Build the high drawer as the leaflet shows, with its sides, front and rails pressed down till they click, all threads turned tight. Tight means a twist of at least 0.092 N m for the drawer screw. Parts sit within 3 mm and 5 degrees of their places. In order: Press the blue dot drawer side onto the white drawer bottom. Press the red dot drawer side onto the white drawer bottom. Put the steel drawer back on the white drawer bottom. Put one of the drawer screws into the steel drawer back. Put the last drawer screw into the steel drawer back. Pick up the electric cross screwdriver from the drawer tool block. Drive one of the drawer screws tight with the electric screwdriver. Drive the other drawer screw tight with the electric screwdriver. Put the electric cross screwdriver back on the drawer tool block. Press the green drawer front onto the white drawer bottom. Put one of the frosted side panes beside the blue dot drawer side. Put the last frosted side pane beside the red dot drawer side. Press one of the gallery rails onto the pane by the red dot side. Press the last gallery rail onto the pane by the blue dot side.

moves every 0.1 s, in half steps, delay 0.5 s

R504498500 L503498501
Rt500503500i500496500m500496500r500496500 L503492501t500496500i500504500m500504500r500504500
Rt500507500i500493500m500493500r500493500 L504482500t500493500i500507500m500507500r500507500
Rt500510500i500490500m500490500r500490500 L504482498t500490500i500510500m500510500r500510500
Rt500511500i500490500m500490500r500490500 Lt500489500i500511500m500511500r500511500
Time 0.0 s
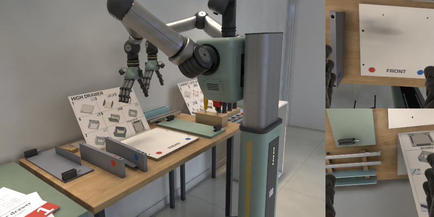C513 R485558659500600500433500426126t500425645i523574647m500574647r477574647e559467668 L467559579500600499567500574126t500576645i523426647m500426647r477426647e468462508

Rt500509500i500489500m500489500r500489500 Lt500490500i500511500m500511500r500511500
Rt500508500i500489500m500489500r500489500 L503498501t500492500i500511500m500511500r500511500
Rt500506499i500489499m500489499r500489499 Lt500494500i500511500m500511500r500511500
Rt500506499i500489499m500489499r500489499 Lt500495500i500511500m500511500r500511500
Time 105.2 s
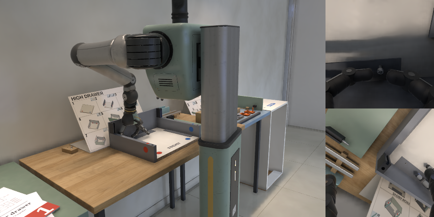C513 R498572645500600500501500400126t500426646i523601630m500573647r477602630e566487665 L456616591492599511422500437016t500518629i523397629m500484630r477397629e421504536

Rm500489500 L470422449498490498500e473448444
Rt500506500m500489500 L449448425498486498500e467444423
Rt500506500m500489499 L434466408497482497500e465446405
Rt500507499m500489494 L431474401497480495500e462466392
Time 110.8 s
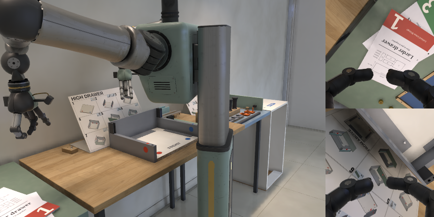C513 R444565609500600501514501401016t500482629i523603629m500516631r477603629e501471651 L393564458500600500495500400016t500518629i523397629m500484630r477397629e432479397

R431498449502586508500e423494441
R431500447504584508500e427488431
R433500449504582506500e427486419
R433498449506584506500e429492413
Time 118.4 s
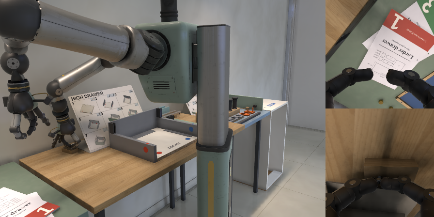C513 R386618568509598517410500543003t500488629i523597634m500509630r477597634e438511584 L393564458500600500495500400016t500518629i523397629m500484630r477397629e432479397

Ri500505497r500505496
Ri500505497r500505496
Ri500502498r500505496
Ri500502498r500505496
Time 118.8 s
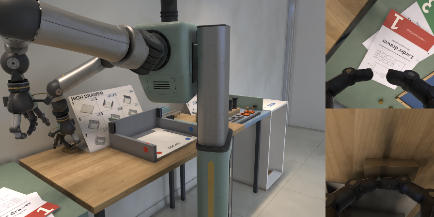C513 R386618568509598518410500543003t500488629i523590639m500509630r477590639e438511584 L393564458500600500495500400016t500518629i523397629m500484630r477397629e432479397

Rr500505496
hold
hold
hold
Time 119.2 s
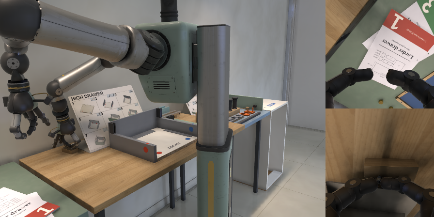C513 R386618568509598518410500543003t500488629i523596635m500509630r477596635e438511584 L393564458500600500495500400016t500518629i523397629m500484630r477397629e432479397

R502446502
R502394502
R502370502e500412524
R506372502e506404512
R508378502500496500500e510402502
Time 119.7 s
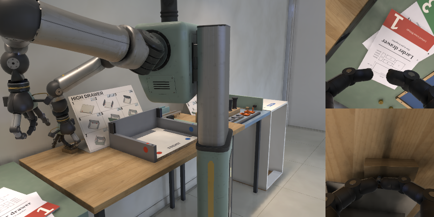C513 R386618568509598518410500543003t500488629i523597634m500509630r477601630e438511584 L393564458500600500495500400016t500518629i523397629m500484630r477397629e432479397

R514390502500490498500e516410502
R530414508500472500500e522420522
R550448515500454500500e531434544
R568474521500436502500e537444560
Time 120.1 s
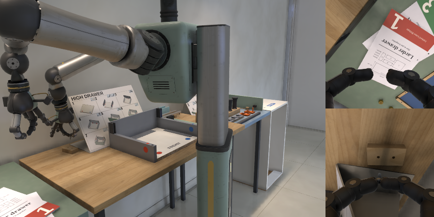C513 R385596568508598517410500543003t500488629i523597634m500509630r477601630e439493590 L393564458500600500495500400016t500518629i523397629m500484630r477397629e432479397

R578492523500424502500
R584498523500418502500
R582500523500420502500
R582498523500420502500e553474567
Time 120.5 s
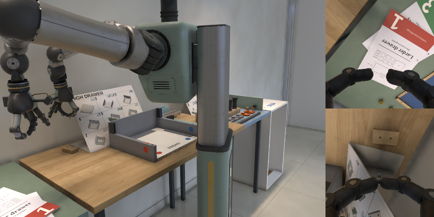C513 R390576569505598519404499529003t500488629i523597634m500509630r477601630e444474596 L393564457500600500495500400016t500518629i523397629m500484630r477397629e432479397

R582498523498418500500e559474567
R582498523498418500500
R580502523498422502500
R572516521498428500500e557526573
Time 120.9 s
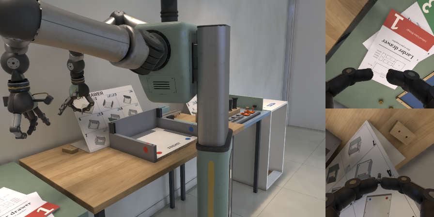C513 R406574573492598518404497473003t500488629i523597634m500509631r477601630e455466612 L393564458500600500495500400016t500518629i523397629m500484630r477397629e432479397

R558526517498442500500e543546565
R532520510500468500500e523532540
R512506504500488500500
hold
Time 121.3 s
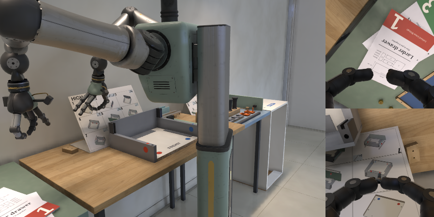C513 R423574578482598509437496422003t500488629i523597634m500509631r477601630e469462627 L393564458500600500495500400016t500518629i523397629m500484630r477397629e432479397

R502498498
hold
hold
R502500502
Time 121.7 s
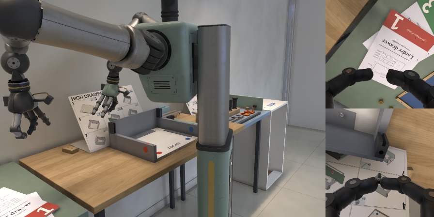C513 R433578581480598501468495405003t500488629i523597634m500509631r477601630e475469637 L393564458500600500495500400016t500518629i523397629m500484630r477397629e432479397

hold
R502500502
hold
hold
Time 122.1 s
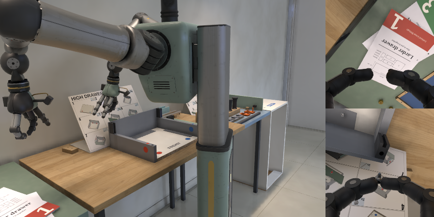C513 R433578580480598501468495405003t500488629i523597634m500509631r477601630e475469636 L393564458500600500495500400016t500518629i523397629m500484630r477397629e432479397

B499499499
B495494494
B486483484
B477472474
B469463466
B464458460
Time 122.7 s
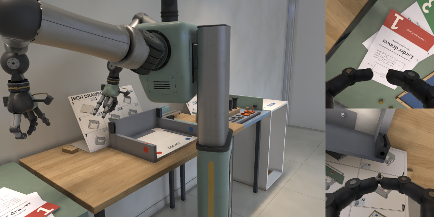C513 R433578581480598501468495405003t500488629i523597634m500509631r477601630e475469637 L393564458500600500495500400016t500518629i523397629m500484630r477397629e432479397

B463456458
B467460462
B472467468
B480477477
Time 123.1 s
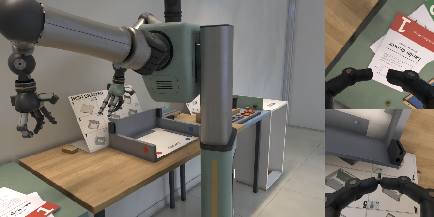C513 R446578591481598503463495407003t500488629i523597634m500509631r477601630e497469648 L399565470500600501489501401016t500518629i523397629m500484630r477397629e436479411

B489487487
hold
hold
hold
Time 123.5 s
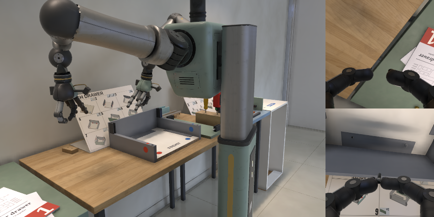C513 R478578613480598504452494412003t500488629i523597634m500509631r477601630e531469661 L417564499499600500478500403016t500518629i523397629m500484630r477397629e444479434

hold
hold
hold
hold
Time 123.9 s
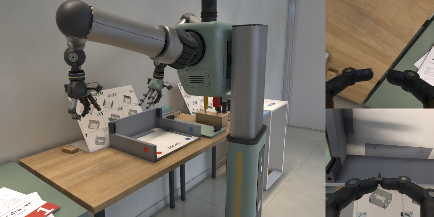C513 R486578617480598505449494414003t500488629i523597634m500509631r477601630e538469663 L421564505500600500475500403016t500518629i523397629m500484630r477397629e446479438

hold
hold
R502506500
R502542498e481542508
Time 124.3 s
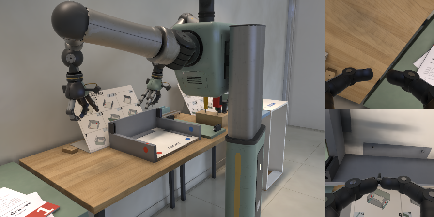C513 R486578617481598505449495414003t500488629i523597634m500509631r477601630e538469663 L421564505500600500474500403016t500518629i523397629m500484630r477397629e446479437

R500584498e466580512
R498604498
R498608502
R490596510e488588509
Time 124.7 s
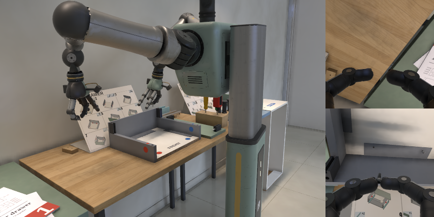C513 R485578617481598505449495414003t500488629i523597634m500509631r477601630e538469663 L421564505500600500475500403016t500518629i523397629m500484630r477397629e446479438

R482580519e498578509
R486550518e499548504
R494522510
R498506502
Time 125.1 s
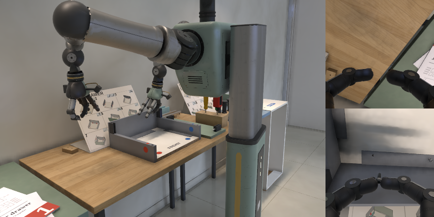C513 R485596616481598505449495414003t500488629i523597634m500509631r477601630e531486665 L421564505500600500475500403016t500518629i523397629m500484630r477397629e446479438

hold
hold
hold
R502500502
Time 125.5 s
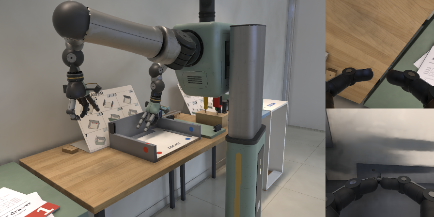C513 R482611620481598506449495414003t500488629i523597634m500509631r477601630e530498666 L421564505500600500475500403016t500518629i523397629m500484630r477397629e446479437

R500502502
R499506504500500498500
R499508504497500497500
R499508504497500497500
R497506505
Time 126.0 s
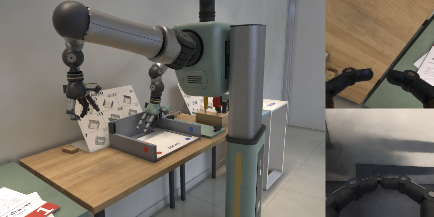C513 R481612620481598505449495414003t500488629i523597634m500509631r477601630e530498666 L421564505500600500475500403016t500518629i523397629m500484630r477397629e446479438

R497506505500500498500
R499506504
R500504502500500498500
R500504502
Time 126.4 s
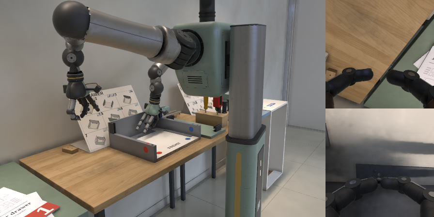C513 R481614620482598504449495414003t500488629i523597634m500509631r477601630e530499666 L421564505500600500475500403016t500518629i523397629m500484630r477397629e446479438

R502504500
R502506500
R502506500
R502498500
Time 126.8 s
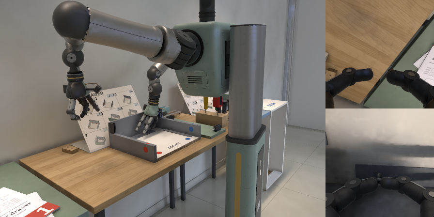C513 R480615621484599504449495414003t500488629i523597634m500509631r477601630e529500665 L421564505500600500475500403016t500518629i523397629m500484630r477397629e446479438

hold
R502500502
hold
hold
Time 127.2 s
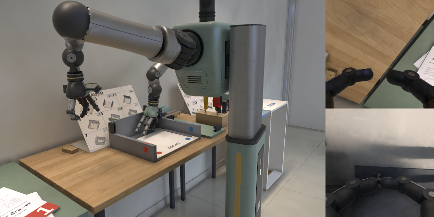C513 R480616621484599504449495414003t500488629i523597634m500509630r477601630e529500665 L421564505500600500475500403016t500518629i523397629m500484630r477397629e446479438

hold
hold
R504498501
R505496503
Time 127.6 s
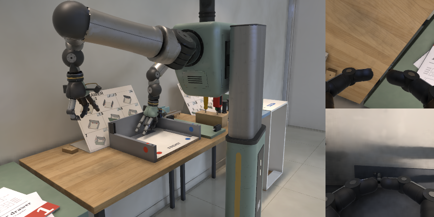C513 R480616621484599504449495414003t500488629i523597634m500509631r477601630e529500665 L421564505500600500475500403016t500518629i523397629m500484630r477397629e446479438

R507496505
R508498506
R508500506
hold
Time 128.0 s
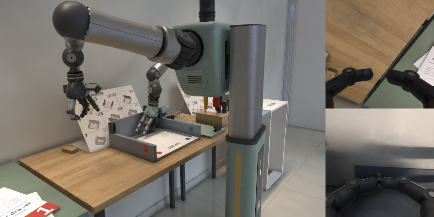C513 R480616621484599504449495414003t500488629i523597634m500509631r477601630e529500665 L421564505500600500475500403016t500518629i523397629m500484630r477397629e446479438

R502502500
R502504500
R502504500
R502502500
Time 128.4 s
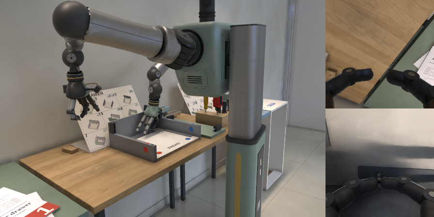C513 R481616623484599504449495414003t500488629i523597634m500509631r477601630e531500666 L421564505500600500475500403016t500518629i523397629m500484630r477397629e446479438

R502502500
R502502498
R502502500i500505496r500502498
R502502500
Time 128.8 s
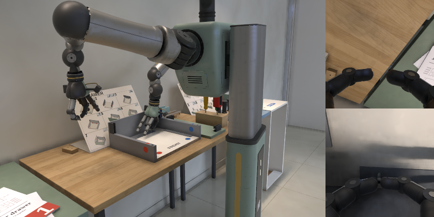C513 R481617623484599504449495414003t500488629i523597634m500509631r477601630e531501666 L421564505500600500475500403016t500518629i523397629m500484630r477397629e446479438

hold
R502498500
Ri500502498
hold
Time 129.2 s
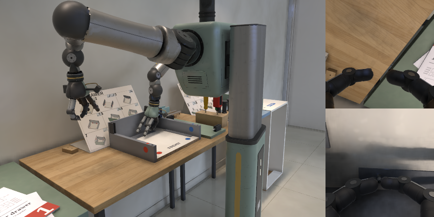C513 R481617622484599504449495414003t500489629i523597634m500509631r477601630e530501666 L421564505500600500475500403016t500518629i523397629m500484630r477397629e446479438

hold
hold
hold
Rt500503498m500494497
Rt500501499m500498499
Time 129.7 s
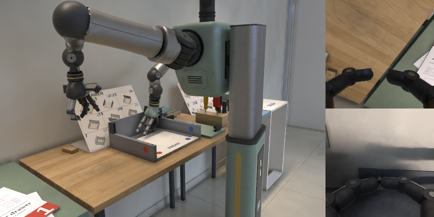C513 R481617622485599504449495414003t500489629i523603629m500509631r477603628e531501666 L421564505500600500475500403016t500518629i523397629m500484630r477397629e446479438

Rt500499500m500501500
hold
Rt500499500m500502500
Rt500498500m500503500
Rt500494500m500506500
Rt500495500i500499501m500506500r500500501
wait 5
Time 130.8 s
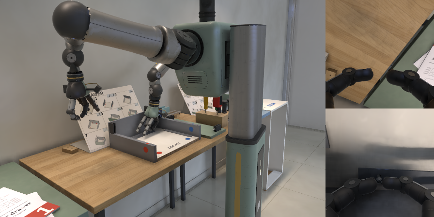C513 R481617622484599504449495414010t500485629i523603628m500513631r477603628e531501666 L421564505500600500475500403016t500518629i523397629m500484630r477397629e446479438

R516460490
R528418479
R525396482
R516394490e521430503
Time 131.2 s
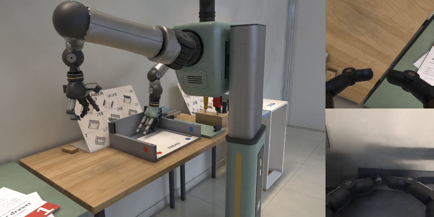C513 R481617622484599504449495414016t500483629i523603629m500516631r477602630e530501666 L421564505500600500475500403016t500518629i523397629m500484630r477397629e446479438

R509396494e520428499
R507400496e522436497
R506436499
hold
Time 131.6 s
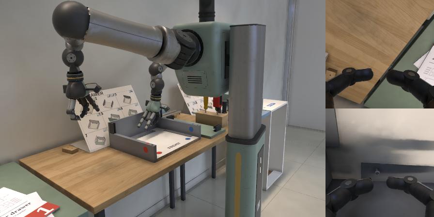C513 R484603619484599504449495414016t500483629i523602629m500516631r477601630e534493668 L421564505500600500475500403016t500518629i523397629m500484630r477397629e446479438

R502498502
hold
hold
R502500500
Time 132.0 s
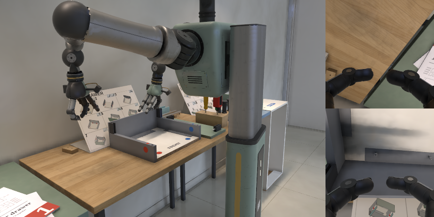C513 R486584618484599504449495414016t500483629i523602629m500516631r477601630e539480667 L421564505500600500475500403016t500518629i523397629m500484630r477397629e446479438

R502500498
hold
hold
hold
